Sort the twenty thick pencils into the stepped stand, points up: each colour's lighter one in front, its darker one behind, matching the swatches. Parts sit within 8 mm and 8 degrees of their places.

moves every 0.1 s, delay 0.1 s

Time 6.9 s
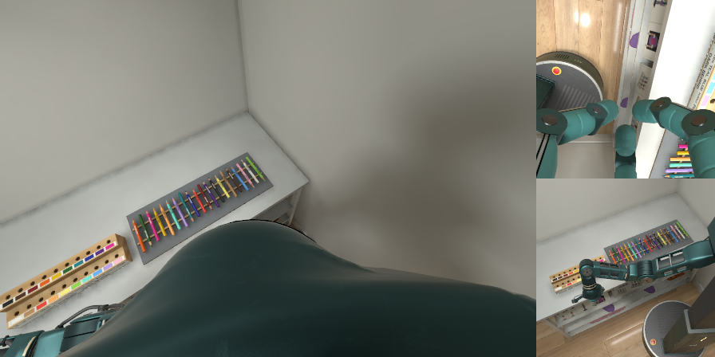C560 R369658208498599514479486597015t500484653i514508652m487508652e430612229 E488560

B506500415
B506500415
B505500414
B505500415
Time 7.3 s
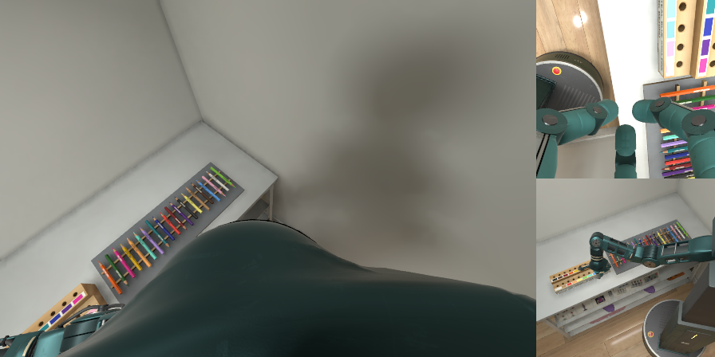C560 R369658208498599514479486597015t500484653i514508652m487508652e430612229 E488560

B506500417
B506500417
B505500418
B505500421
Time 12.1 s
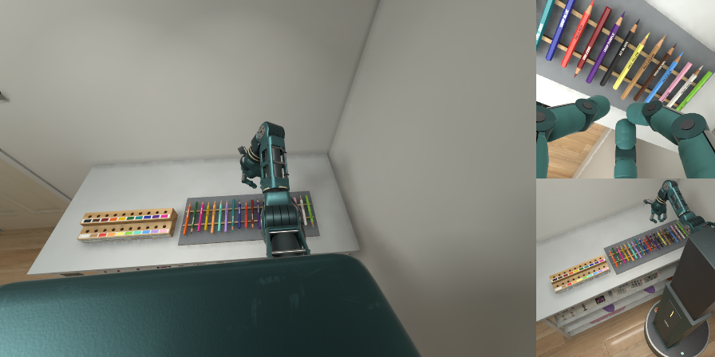C552 R495661364514599501599486509012t500475653i508505653m492504653e509615301 E585552

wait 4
R500501500
R500506500e500506500
R500513500e500513500
R500518500e500519500
R500522500e500522500
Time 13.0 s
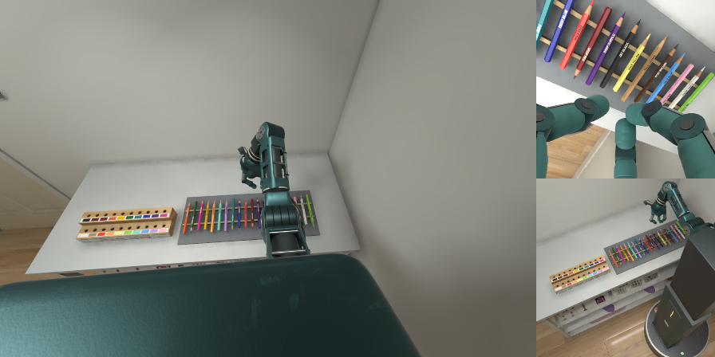C552 R495661364514599501599486509012t500475653i508505653m492504653e509615301 E585552

R500527500e500523499
R500525500e500522499
R500522500e500521499
R500519500e500520500
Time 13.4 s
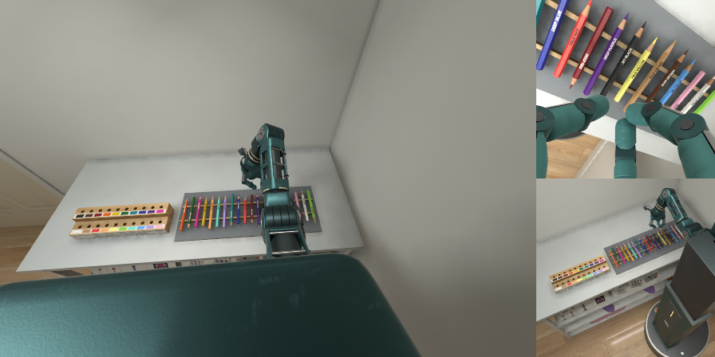C552 R495663364514599501599486509012t500475653i508505653m492504653e509617300 E585552

R500519499e500520500
R500519500e500520500
R500520500e500520500
R500519500e500520500
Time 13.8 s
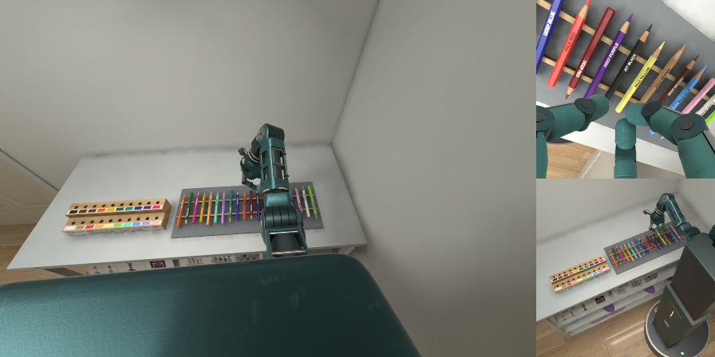C552 R495663364514599501599486509012t500475653i508505653m492504653e509617300 E585552

R500519500e500520500
R500521500e500521500
R500521500e500521500
R500519500e500521500
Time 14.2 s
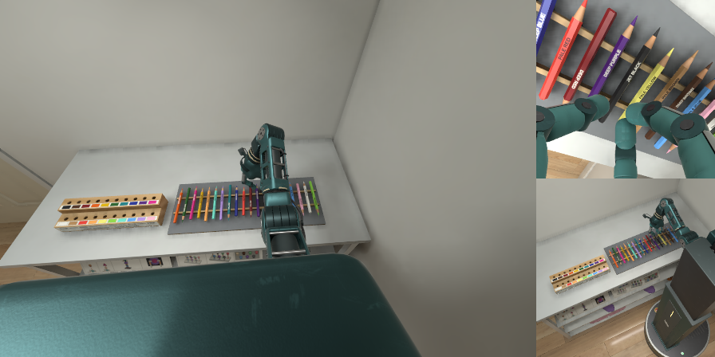C552 R495663364514599501599486509012t500475653i508505653m492504653e509617300 E585552

R500514500e500520501
R500508500e500513501
hold
hold
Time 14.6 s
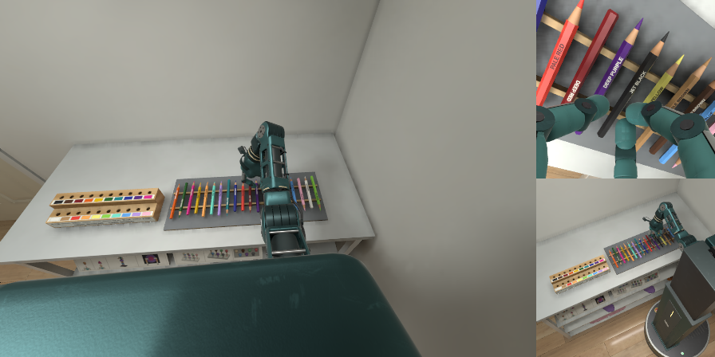C552 R495661364514599501599486509012t500475653i508505653m492504653e509615301 E585552

hold
hold
hold
R505504501
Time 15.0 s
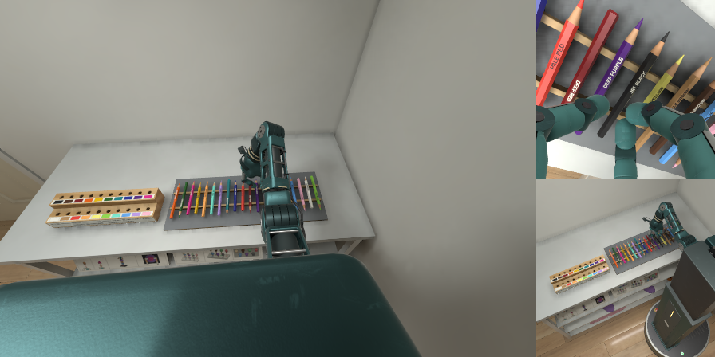C552 R495661364514599501599486509012t500475653i508505653m492504653e509615301 E585552

R510508503500501500500
R511511503
R510513503
R507515501
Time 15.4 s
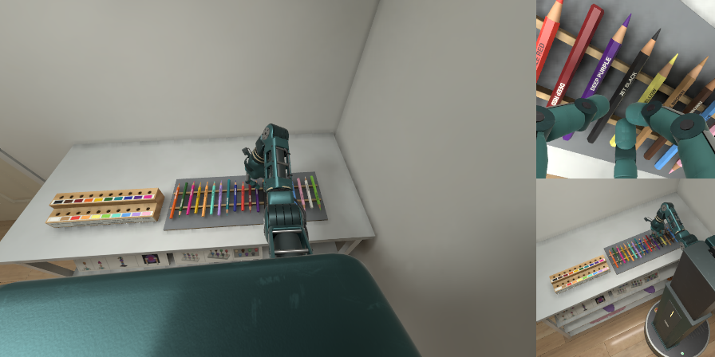C552 R499665365514599500599486508012t500475653i508505653m492504653e511615301 E585552

R505516501
R503516500
R502514500
R502511500
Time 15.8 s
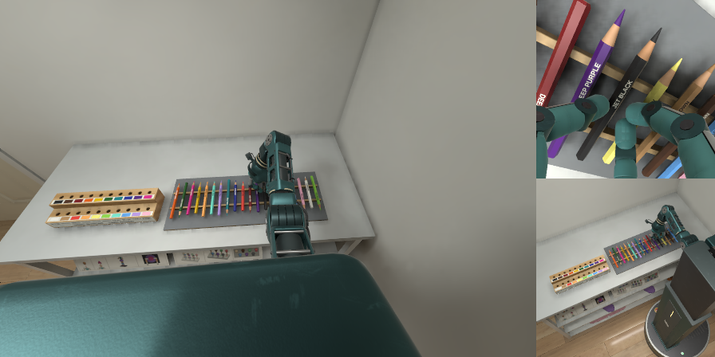C552 R500672366514599500599486508012t500475653i508505653m492504653e512615301 E585552

R501508501
R501506500
R500503500
hold
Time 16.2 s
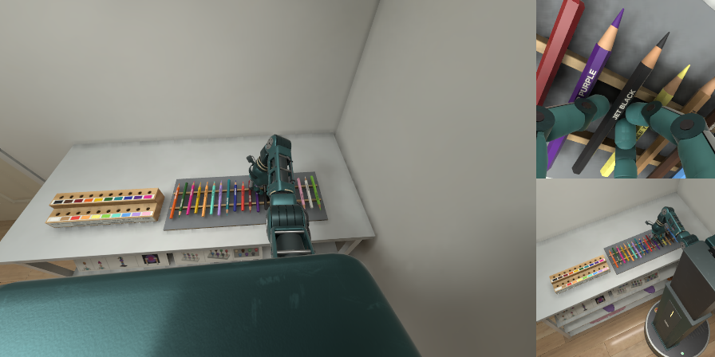C552 R501675366514599501599486508012t500475653i508505653m492504653e512615301 E585552

R500500500
hold
hold
Rt500505500
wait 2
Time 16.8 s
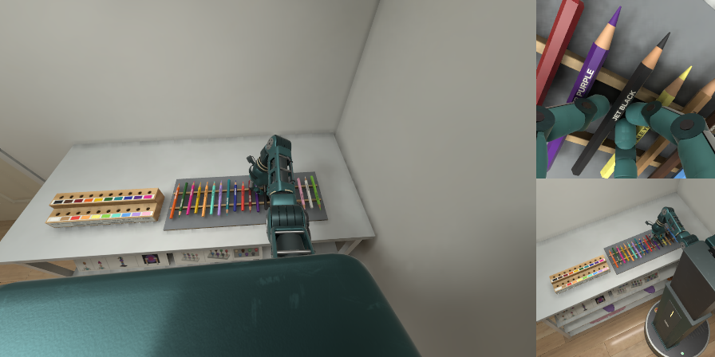C552 R501675366514599501599486508011t500477653i508505653m492504653e512615301 E585552

Rt500503500
Rt500504499i498499499
Rt500505498m501499499
Rt500506497i497498498m502499498
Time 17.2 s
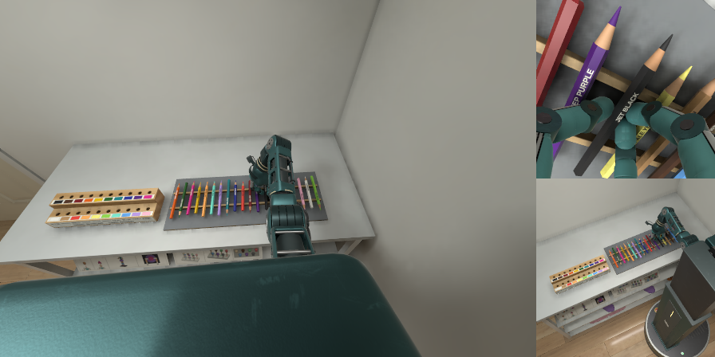C552 R501675366514599501599486508009t500480653i508505653m492504653e512615301 E585552

Rt500506497i496498498
Rm503498498
Ri495497497
hold
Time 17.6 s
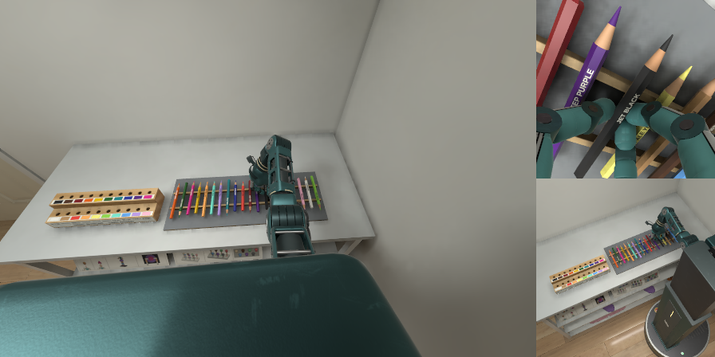C552 R501675366514599501599486508008t500481652i508504653m492504652e512615301 E585552

hold
R499492500
R496483500501500501500
R488477502504497504500
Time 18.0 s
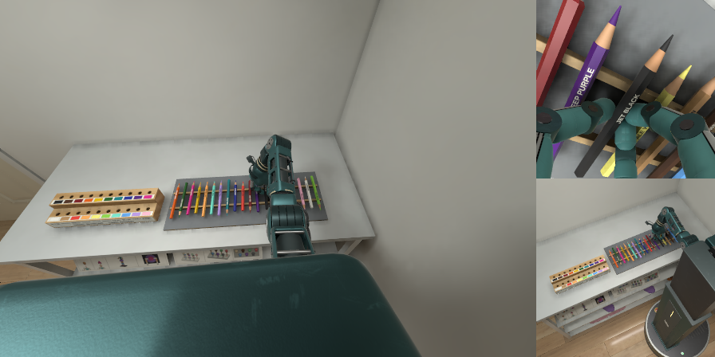C552 R501672366514599501599486508008t500481652i507504652m492504652e512616300 E585552

R477476504508494507500
R459479508515489512500
R444485509520484516500
R438487507523483518500
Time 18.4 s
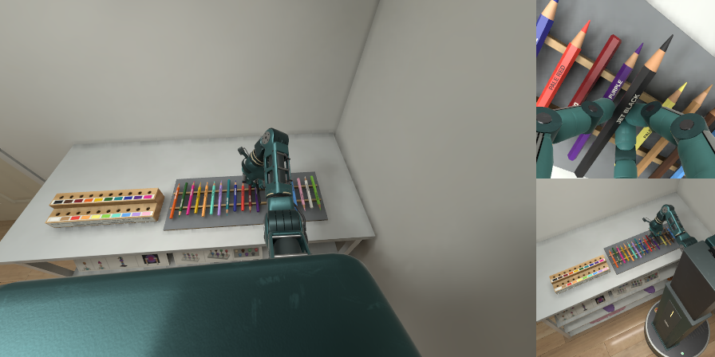C552 R486663369498598519598498519008t500481652i507504652m492504652e508621296 E585552

R437486504525484519500
R438485501527485519500
R438485497528486520500
R438484493529488520500
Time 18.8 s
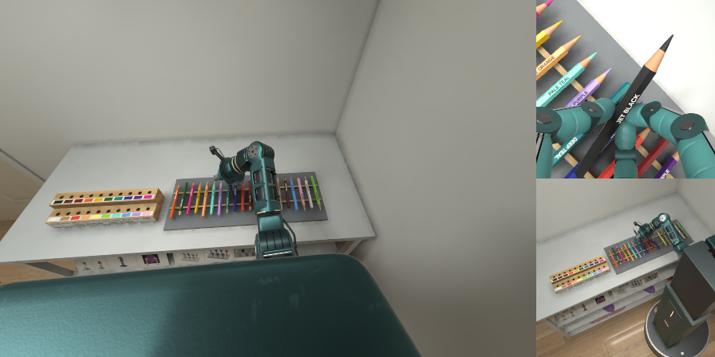C552 R457656371465579550589511545008t500481652i507504652m492504652e504631286 E585552

R439482490530490519500
R439481486531493518500
R441479482531495517500
R446479480529497515500
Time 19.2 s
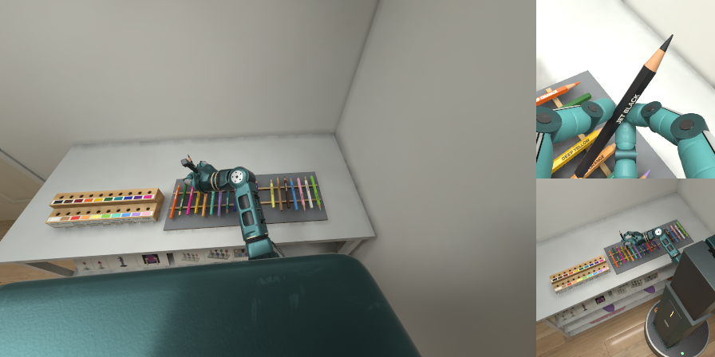C552 R429646367440537571578510561008t500481652i507504652m492504652e498639274 E585552

R452480481526499512500
R466485485519501508500
R480491489511501505500
R490496494505500502500
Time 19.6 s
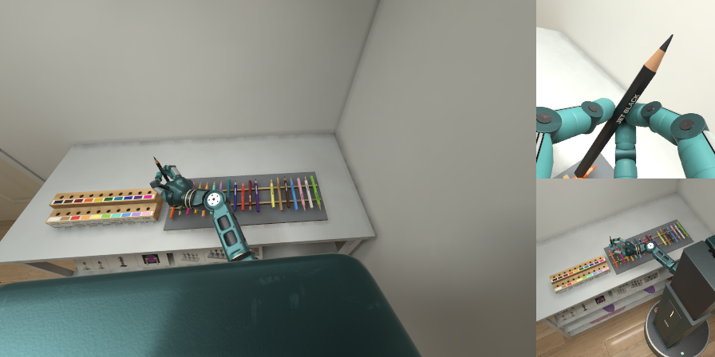C552 R412638360436505577577502564008t500481652i507504652m492504652e494641269 E585552

hold
hold
hold
B498500500
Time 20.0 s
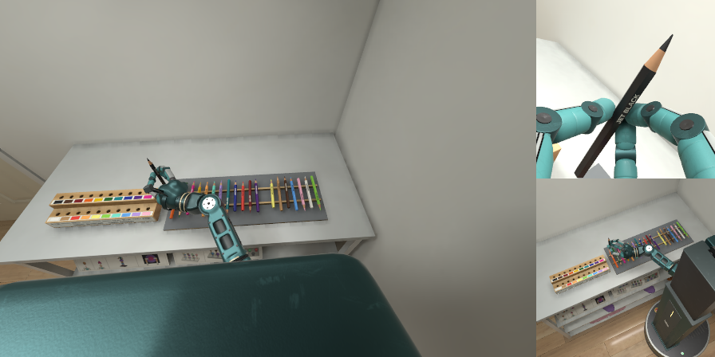C552 R410637359437500577577500563008t500481652i507504652m492504652e493641268 E585552

B491500500
B482500500
B472500499
B463500499
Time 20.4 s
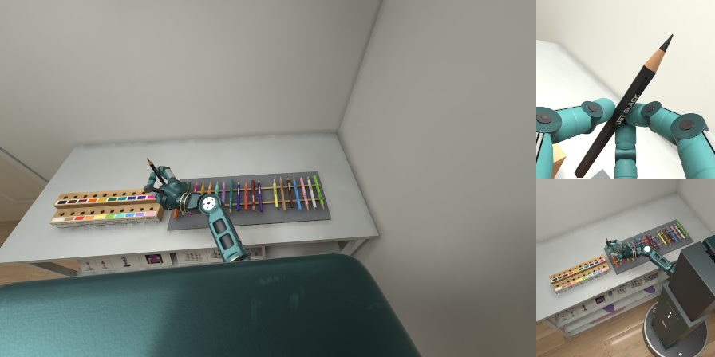C552 R409637359436500577577500564008t500481652i507504652m492504652e492641268 E585552

B456500499
B449500499
B443500499
B438500498
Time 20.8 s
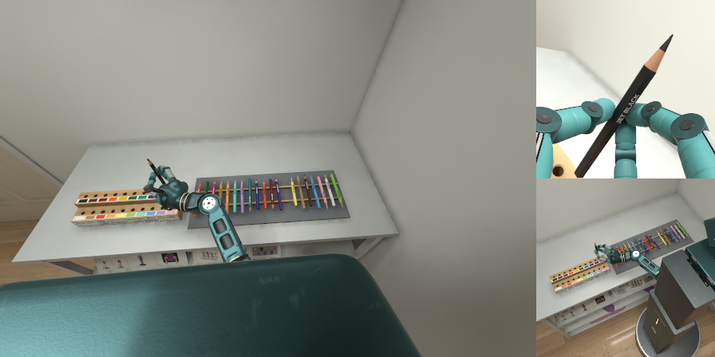C552 R409637359436500577577500564008t500481652i507504652m492504652e495641268 E585552

B435500498
B433500498
B432500498
B433500498
